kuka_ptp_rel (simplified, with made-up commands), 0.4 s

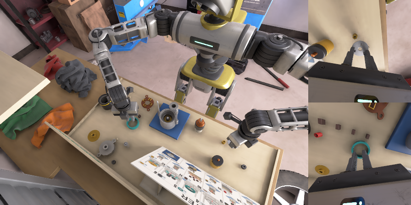R joints 89 45 -102 102 87 -78 26, 441 -193 907, 0 0 -100, -52 86 0, 16. L joints 88 76 -106 135 -103 78 -59, 295 274 902, 0 0 -100, -88 48 0, 31. Torso joints 432. Base. Camera 628 167 1586, -40 -38 -83, -55 83 -11

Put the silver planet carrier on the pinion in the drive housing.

R: PTP_REL {A1 0.09, A2 0.04, A3 0.03, A4 0.13, A5 0.03, A6 -0.08, A7 0.08}
L: PTP_REL {A1 3.57, A2 -17.93, A3 4.14, A4 -8.20, A5 7.31, A6 3.11, A7 9.26}
L: GRIP(18.9)
